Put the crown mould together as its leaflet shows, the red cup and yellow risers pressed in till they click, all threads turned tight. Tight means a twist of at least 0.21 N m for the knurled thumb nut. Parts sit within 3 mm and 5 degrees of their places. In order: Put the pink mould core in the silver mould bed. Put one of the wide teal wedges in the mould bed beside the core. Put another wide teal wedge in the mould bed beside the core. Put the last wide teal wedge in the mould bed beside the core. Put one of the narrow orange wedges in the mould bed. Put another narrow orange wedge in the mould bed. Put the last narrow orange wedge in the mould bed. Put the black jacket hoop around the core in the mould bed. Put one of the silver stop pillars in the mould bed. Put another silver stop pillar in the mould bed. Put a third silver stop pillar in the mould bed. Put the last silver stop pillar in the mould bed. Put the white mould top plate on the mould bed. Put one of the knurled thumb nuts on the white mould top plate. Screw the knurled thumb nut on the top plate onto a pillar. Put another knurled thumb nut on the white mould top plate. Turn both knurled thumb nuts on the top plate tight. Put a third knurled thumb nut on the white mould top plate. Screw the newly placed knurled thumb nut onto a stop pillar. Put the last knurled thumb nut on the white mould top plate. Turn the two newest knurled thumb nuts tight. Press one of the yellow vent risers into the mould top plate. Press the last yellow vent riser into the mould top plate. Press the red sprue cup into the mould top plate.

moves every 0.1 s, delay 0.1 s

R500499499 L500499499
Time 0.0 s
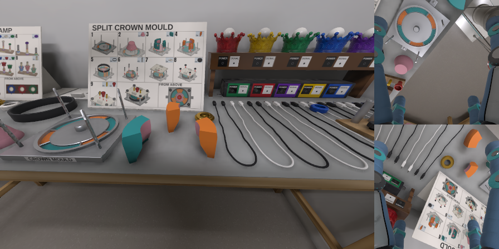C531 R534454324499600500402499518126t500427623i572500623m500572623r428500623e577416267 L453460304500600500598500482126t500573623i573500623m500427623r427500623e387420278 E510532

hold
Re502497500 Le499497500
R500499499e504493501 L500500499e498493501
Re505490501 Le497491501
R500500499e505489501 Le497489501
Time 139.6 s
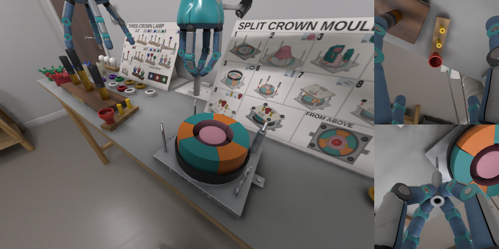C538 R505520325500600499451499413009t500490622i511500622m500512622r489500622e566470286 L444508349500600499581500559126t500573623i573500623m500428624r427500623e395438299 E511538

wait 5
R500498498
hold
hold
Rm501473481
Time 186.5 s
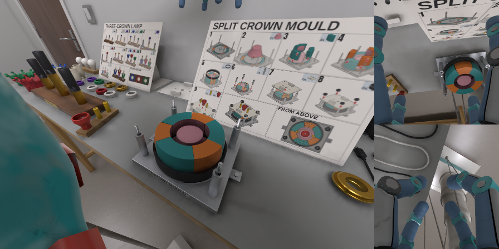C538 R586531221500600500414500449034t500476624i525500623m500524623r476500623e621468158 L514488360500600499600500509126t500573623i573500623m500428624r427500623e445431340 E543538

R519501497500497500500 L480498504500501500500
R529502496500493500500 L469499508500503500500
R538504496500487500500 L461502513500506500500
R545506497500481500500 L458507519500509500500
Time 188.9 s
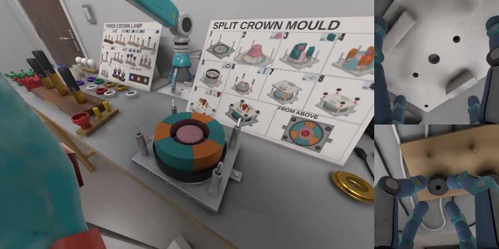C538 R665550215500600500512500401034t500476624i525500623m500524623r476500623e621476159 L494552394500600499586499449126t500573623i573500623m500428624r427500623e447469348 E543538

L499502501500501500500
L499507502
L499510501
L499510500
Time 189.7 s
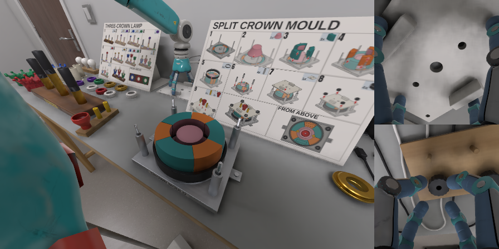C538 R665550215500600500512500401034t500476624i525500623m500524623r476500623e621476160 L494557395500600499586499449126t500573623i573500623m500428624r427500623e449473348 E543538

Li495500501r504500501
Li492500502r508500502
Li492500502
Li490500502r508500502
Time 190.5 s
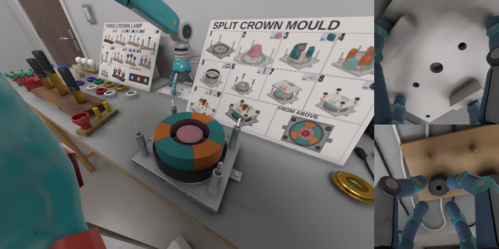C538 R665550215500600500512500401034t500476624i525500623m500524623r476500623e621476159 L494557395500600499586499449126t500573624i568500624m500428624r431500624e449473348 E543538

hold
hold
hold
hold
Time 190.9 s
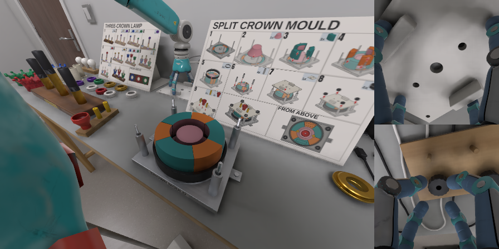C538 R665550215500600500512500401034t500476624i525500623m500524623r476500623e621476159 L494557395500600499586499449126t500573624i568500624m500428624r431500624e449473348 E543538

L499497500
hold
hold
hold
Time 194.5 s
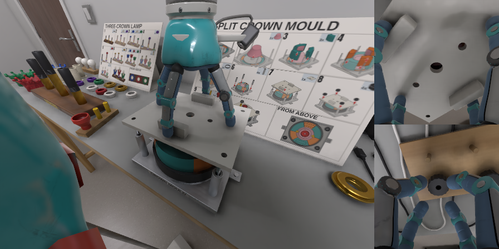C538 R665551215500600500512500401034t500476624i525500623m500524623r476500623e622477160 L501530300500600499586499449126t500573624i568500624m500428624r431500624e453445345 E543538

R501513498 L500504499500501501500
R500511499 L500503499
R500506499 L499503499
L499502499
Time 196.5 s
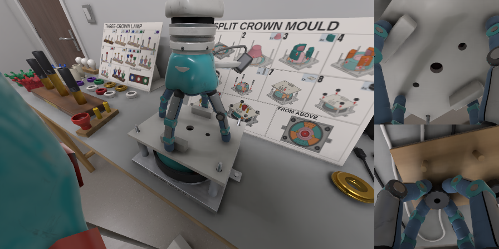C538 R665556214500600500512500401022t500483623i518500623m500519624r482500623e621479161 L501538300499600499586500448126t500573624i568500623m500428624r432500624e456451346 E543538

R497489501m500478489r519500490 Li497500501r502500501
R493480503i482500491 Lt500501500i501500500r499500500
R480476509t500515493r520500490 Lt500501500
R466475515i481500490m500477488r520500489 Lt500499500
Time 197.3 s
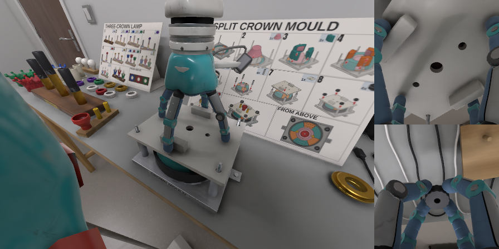C538 R642542225500600500512500401022t500484623i518500623m500519623r482500623e621471157 L500537300499600499586500448126t500573624i569500623m500428624r430500623e455450345 E543538

R453485522500499500500t500517491i479500488m499475486e502498509 L499476507
R452486521e503498514 L498473516i501500500r499500500
R452487522i478500488m499474486r523500487 L496473528500499499500i503500500r498500500
R453488522500500501500t500518490i478500487m499474485 L494473536e463485495
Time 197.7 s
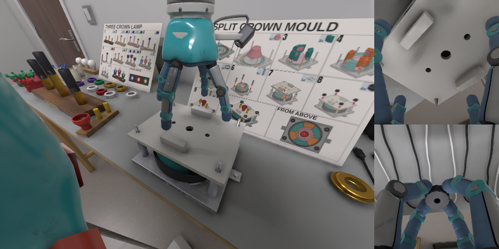C538 R621535235500600499513499401022t500484623i518500623m500519623r482500623e623469164 L500526307500600499586500449126t500573623i570500623m500428624r429500623e445443345 E543538

R455488522m499474485r524500486 L494473539i502500500r498500500
R458491519i477500487m499474485 L494475539500499500500i501500500r499500500
R467494515 L494478537
R477496510 L494481535
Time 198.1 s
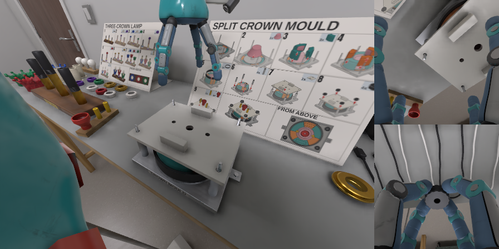C538 R603532244500600499513499401022t500484623i518500623m500518623r482500623e624471174 L497515324500600498586499450126t500573623i573500623m500428624r427500623e431439342 E543538

R489498504 L496487527
L497492518
R500499499 L498496509
hold
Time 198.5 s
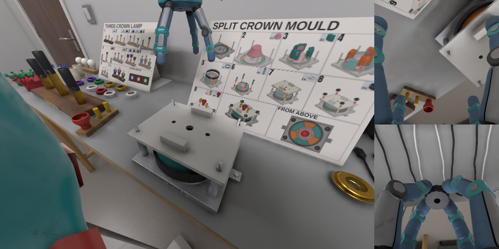C538 R601532245500600499513499401022t500484623i518500623m500518623r482500623e623472176 L496512333500600498586499450126t500573623i573500623m500428624r427500623e427439341 E543538

hold
hold
hold
hold
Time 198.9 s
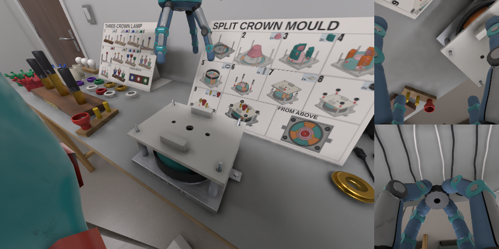C538 R601532245500600499513499401022t500484623i518500623m500518623r482500623e623472176 L496512333500600499586499450126t500573623i573500623m500428624r427500623e427439341 E543538

hold
hold
L500499499 B500500503
R499498500i477501487m499474485r524501486 B499500511
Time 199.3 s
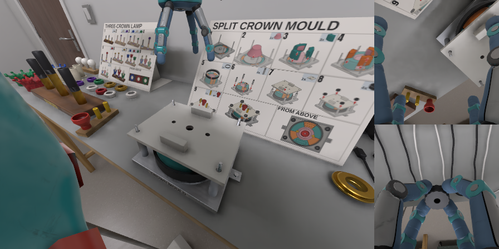C538 R601532245500600499513499401022t500484623i518500623m500518623r482500623e623472176 L496512333500600499586499450126t500573623i573500623m500428624r427500623e427439341 E543538

Ri477501487m499474485r524501486 B499500525
Ri477501487m499474485r524501486 L497499499 B498501538
Ri477501487m499474485r524501486 B498502548
R500499501500499500500i477501487m499474485r524501486 L499499500500499500500 B497503557
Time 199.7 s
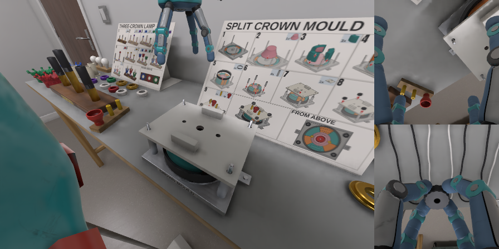C538 R601531245500600499513499401022t500484623i518500623m500518623r482500623e624472177 L496512333500600499586499450126t500573623i573500623m500428624r427500623e427439342 E543538

Ri477501487m499474485r524501486 B497504566
Ri477501487m499474485r524501486 B497506572
R499499500i477501487m499474485r524501486 L499499500 B497508575
Ri477501487m498474485r524501486 B496511576
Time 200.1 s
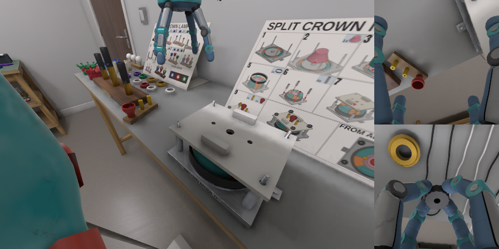C538 R600532245500600499514499401022t500484623i518500623m500518623r482500623e624472177 L496512333500600499587499450126t500573623i573500623m500428624r427500623e427439341 E543538

Ri477501487m498474485r524501486 B496513577
Ri477501487m498474485r524501486 B496515574
Ri477501487m498474485r524501486 B497518570
Ri477501487m498474485r524501486 B498520563
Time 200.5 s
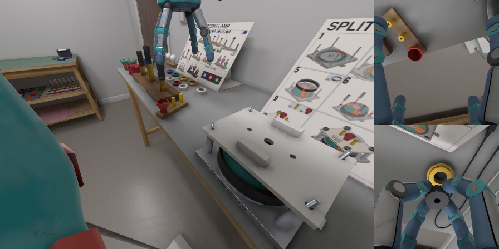C538 R600532245500600499514499401022t500484623i518500623m500518623r482500623e624472177 L496512333500600499587499450126t500573623i573500623m500428624r427500623e427439342 E543538

Ri477501487m498474485r524501486 B499522554
Ri477501487m498474485r524501486 B501523543
Ri477501487m498474485r524501486 B502525532
Ri477501487m498474485r524501486 B503526515
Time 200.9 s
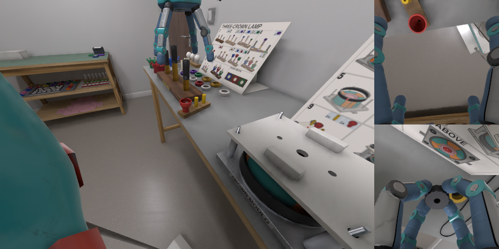C538 R600532245500600499514499401022t500484623i518500623m500518623r482500623e624472177 L496512333500600499587499450126t500573623i573500623m500428624r427500623e427439341 E543538

Ri477501487m498474485r524501486 L501499499
R499498497i477501487m498474485r524501486
Ri477501487m498474485r524501486
Ri477501487m498474485r524501486
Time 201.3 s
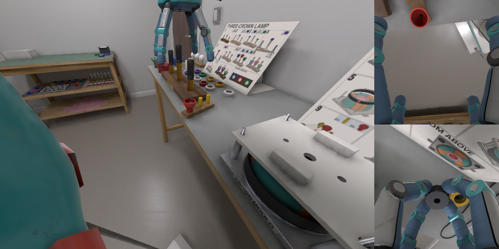C538 R600532245500600499514499401022t500484623i518500623m500518623r482500623e624472176 L496512333500600499587499450126t500573623i573500623m500428624r427500623e427439341 E543538

Ri477501487m498474485r524501486
Ri477501487m498474485r524501486
Ri477501487m498474485r524501486
Ri477501487m498474485r524501486
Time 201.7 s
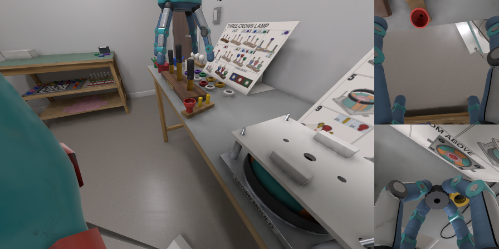C538 R600532245500600499514499401022t500484623i518500623m500518623r482500623e623472176 L496512333500600499587499450126t500573623i573500623m500428624r427500623e427439341 E543538

Ri477501487m498474485r524501486
Ri477501487m498474485r524501486 B500500500
Ri477501487m498474485r524501486 E489500
Ri477501487m498474485r524501486 E463500
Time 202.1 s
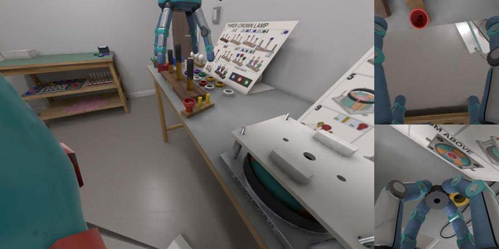C538 R600532246500600499515499401022t500484623i518500623m500518623r482500623e624472178 L495512333500600499587499451126t500573623i573500623m500428624r427500623e426439341 E542538

Ri477501487m498474485r524501486 E430500
Ri477501487m498474485r524501486 E400500
R500499499i477502487m498474485r524502486 E383500
Ri477502487m498474485r524502486 E383500
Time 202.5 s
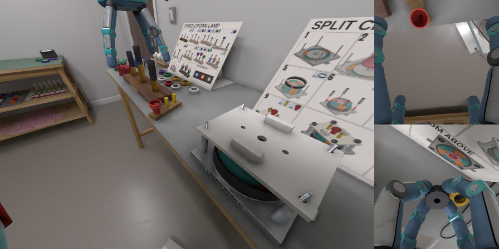C538 R588532281500600499549499413022t500484623i518500623m500518623r482500623e634472225 L458512324500600499599499486126t500573623i573500623m500428624r427500623e390439306 E521538

Ri477502487m498474485r524502486 E401500
R500499500i477502487m498474485r524502486 E434500
Ri477502487m497474485r524502486
Ri477502487m497474485r524502486
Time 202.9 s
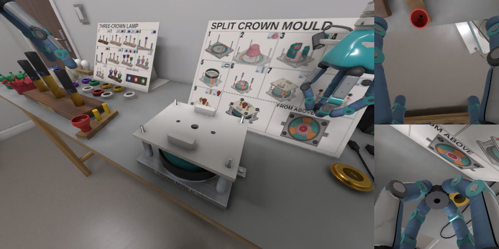C538 R565532308500600499576499435022t500484623i518500623m500518623r482500623e628472272 L428512304501600499598499521126t500573623i573500623m500428624r427500623e371439265 E501538

Ri477502487m497474485r524502486
Ri477502487m497474485r524502486
Rt499518490i477502487m497474485r524502486
Rt499518490i477502487m497474485r524502486
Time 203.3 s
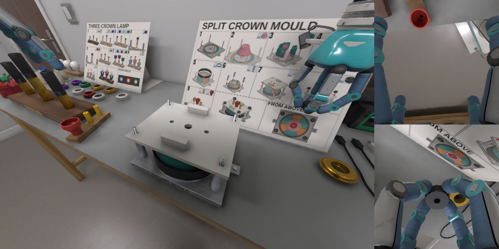C538 R564532309500600499577499436022t500484623i518500623m500518623r482500623e627472274 L427512303501600499598499522126t500573623i573500623m500428624r427500623e370439263 E500538

R499498499t499518490i477502487m497474485r524502486 Lt500498500i498500500m500501500r502500500
R493498500t499518490i477502487m497474485r524502486 Lt500490500i490500500m500509500r510500500
R483498503500499500500t499518490i477502487m497474485r524502486 Lt500488500i488500500m500511500r512500500
R470498506500495500500t499518490i477502487m497474485r524502486 Lt500490499i489500499m500510499r511500499
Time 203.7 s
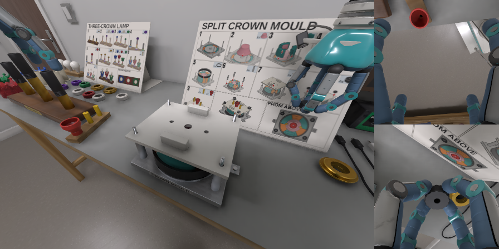C538 R560532309500600499577499437022t500484623i518500623m500519623r482500623e624473276 L427512303501600499598499522115t500564624i564500624m500435624r436500624e370439263 E500538

R458498508500491500500t499518490i477502487m497474485r524502486 Lt500492499i489500499m500510499r511500499
R452497509500488500500t499518490i477502487m497474485r524502486 Lt500494500i489500500m500510500r511500500
R449497510500486500500t499518490i477502487m497474485r524502486 Lt500495500i487500500m500511500r512500500
R448497510500485500500t499518490i477502487m497474485r524502486 Lt500495500i487500500m500512500r513500500
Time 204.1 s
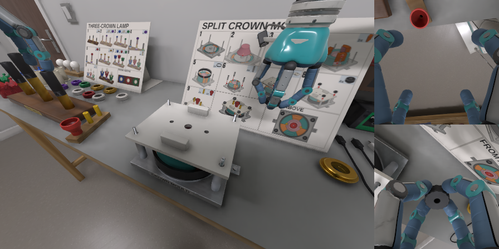C538 R540531314500600499587499451022t500484623i518500623m500518623r482500623e608476288 L427512303501600499598499522095t500556623i552500623m500447623r448500623e370439263 E500538

R448497509500485500500t499518490i477502487m497474485r524502486 Lt500494500i488500500m500511500r512500500
R448496509501485501500t499518490i477502487m497474485r524502486 Lt500492500i488500500m500512500r512500500
R448497510501485501500t499518490i477502487m497474485r524502486 Lt500491500i488500500m500512500r512500500
R448497510500485501500t499518490i477502487m497474485r524502486 Lt500491500i488500500m500512500r512500500
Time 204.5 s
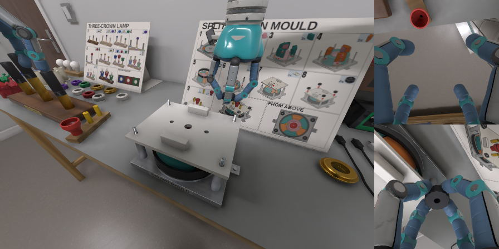C538 R517530318500600499596499472022t500484623i518500623m500518623r482500623e586476297 L427512303501600499598499522073t500547623i538500623m500460623r462500623e370439263 E500538

R448497510500485500500t499518490i477502487m497474485r524502486 Lt500491500i488500500m500512500r512500500
R450499509501487500500t499518490i477502487m497474485r524502486 Lt500488500i490500500m500512500r510500500
R452500508501489501500t499518490i477502487m497474485r524502486 Lt500488500i495500500m500506500r505500500
R462502507500492501500t499518490i477502487m497474485r524502486 Lt500488500i496500500m500505500r504500500
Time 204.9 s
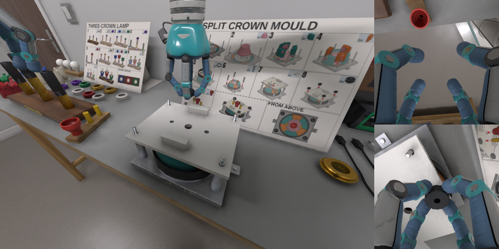C538 R494530322500600499600500492022t500484623i518500623m500518623r482500623e563475298 L427512303501600499598499522048t500534623i526500623m500473624r474500623e370439263 E500538

R474504505t499518490i478502487m497474485r524502486 Lt500498499i496500499m500504499r504500499
R486503502501499500500t499518490i478502487m497474485r524502486 Lt500495498i489500496m500512496r511500496
Rt499518490i478502487m497474485r524502486 Lt500495500i499500500m500501500r501500500
Rt499518490i478502487m497474485r524502486 Lt500494499i494500498m500506498r506500498
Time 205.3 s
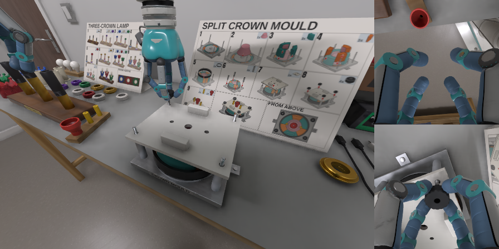C538 R487532324501600499600499496022t500484623i518500622m500518623r482500623e554475297 L427512303501600499598499522034t500527622i519500621m500480622r480500621e370439263 E500538

Rt499518490i478502487m497474485r525502486 Lt500501501i505500502m500496502r495500502
Rt499518490i478502487m497474485r525502486 Lt500499500
R500500500t499518490i478502487m497474485r525502486 Lt500499501
R499501500t499518490i478502487m497474485r525502485
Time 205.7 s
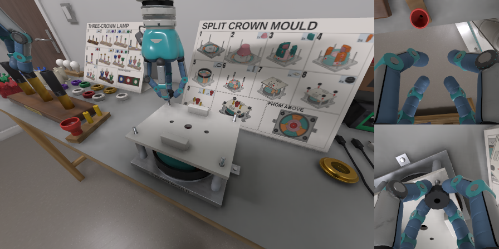C538 R487532324500600499600500496022t500484623i518500622m500519623r482500623e555475297 L427512303501600499598499522034t500525623i523500623m500477623r477500623e370439263 E500538

R499502500t499518490i478502487m497474485r525502485
R500503500t499518490i478502487m497474485r525502485 Lm500499500
R500503499500501500500t499518490i478502487m497474485r525502485
R500503499t499518490i478502487m497474485r525502485
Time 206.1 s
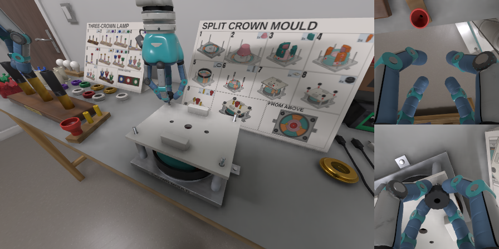C538 R487534324500600499600500495022t500484623i518500622m500519623r483500623e554476297 L427512303501600499598499522034t500524623i524500623m500476623r476500623e370439263 E500538

R500502499t499518490i478502487m497474485r525502485
Rt499518490i478502487m497474485r525502485
Rt499518490i478502487m497474485r525502485
Rt499518490i478502487m497474485r525502485
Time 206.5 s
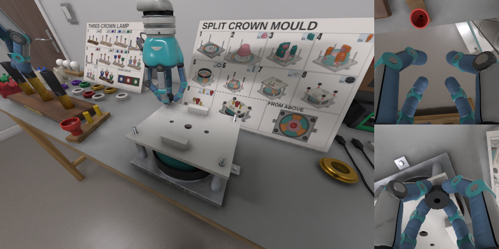C538 R487535324500600499600500495022t500484623i518500622m500519623r483500623e554477297 L427512303501600499598499522035t500524623i524500623m500476623r476500623e370439263 E500538

Rt499518490i478502487m497474485r525502485
R501500499t499518490i478502487m497474485r525502485
R501502499t499518490i478502487m497474485r525502485
R501502499500500501500t499518490i478502487m497474485r525502485
